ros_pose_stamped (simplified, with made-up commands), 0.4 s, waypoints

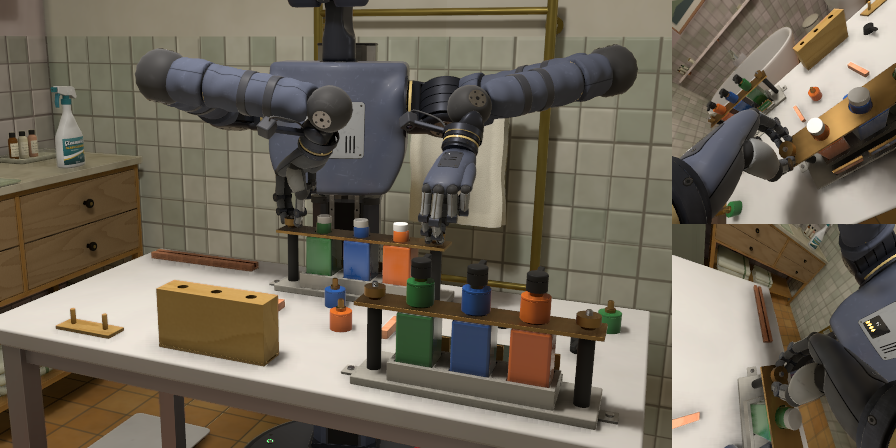R 393 -35 976, 0 0 -100, -80 -61 0, 20, tips 15 28 124, 24 64 126, 6 62 125, -10 40 66, -21 39 59. L 463 216 975, 0 0 -100, -95 30 0, 18, tips 15 -30 124, 24 -65 125, 6 -63 125, -10 -40 63, -21 -39 57. Base. Camera 1655 211 1277, -96 -13 -24, -13 99 0
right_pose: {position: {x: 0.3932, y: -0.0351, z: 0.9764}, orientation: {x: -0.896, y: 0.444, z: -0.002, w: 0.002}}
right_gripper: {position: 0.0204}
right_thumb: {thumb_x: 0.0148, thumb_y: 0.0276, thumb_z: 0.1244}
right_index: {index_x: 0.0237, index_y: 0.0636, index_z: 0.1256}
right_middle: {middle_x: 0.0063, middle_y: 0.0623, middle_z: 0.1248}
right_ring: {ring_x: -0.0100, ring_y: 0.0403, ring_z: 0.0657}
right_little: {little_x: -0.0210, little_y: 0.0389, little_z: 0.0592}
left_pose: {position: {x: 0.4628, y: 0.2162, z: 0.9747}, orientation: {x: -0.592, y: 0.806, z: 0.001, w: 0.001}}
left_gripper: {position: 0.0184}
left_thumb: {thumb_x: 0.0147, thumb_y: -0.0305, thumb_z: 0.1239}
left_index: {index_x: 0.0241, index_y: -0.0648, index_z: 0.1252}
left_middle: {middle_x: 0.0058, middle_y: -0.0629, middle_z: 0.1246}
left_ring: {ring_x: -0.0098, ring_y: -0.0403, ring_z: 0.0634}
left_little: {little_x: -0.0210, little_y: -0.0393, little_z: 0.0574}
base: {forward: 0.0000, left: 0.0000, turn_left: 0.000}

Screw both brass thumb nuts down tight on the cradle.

right_pose: {position: {x: 0.3931, y: -0.0352, z: 0.9769}, orientation: {x: -0.869, y: 0.494, z: -0.002, w: 0.001}}
right_gripper: {position: 0.0031}
right_thumb: {thumb_x: 0.0167, thumb_y: 0.0485, thumb_z: 0.1178}
right_index: {index_x: 0.0225, index_y: 0.0527, index_z: 0.1222}
right_middle: {middle_x: 0.0057, middle_y: 0.0554, middle_z: 0.1221}
right_ring: {ring_x: -0.0102, ring_y: 0.0402, ring_z: 0.0605}
right_little: {little_x: -0.0202, little_y: 0.0393, little_z: 0.0549}
left_pose: {position: {x: 0.4631, y: 0.2166, z: 0.9754}, orientation: {x: -0.549, y: 0.836, z: 0.000, w: 0.000}}
left_gripper: {position: 0.0034}
left_thumb: {thumb_x: 0.0181, thumb_y: -0.0564, thumb_z: 0.1133}
left_index: {index_x: 0.0219, index_y: -0.0507, index_z: 0.1203}
left_middle: {middle_x: 0.0059, middle_y: -0.0503, middle_z: 0.1198}
left_ring: {ring_x: -0.0097, ring_y: -0.0403, ring_z: 0.0586}
left_little: {little_x: -0.0206, little_y: -0.0394, little_z: 0.0536}
base: {forward: -0.0001, left: 0.0000, turn_left: 0.000}
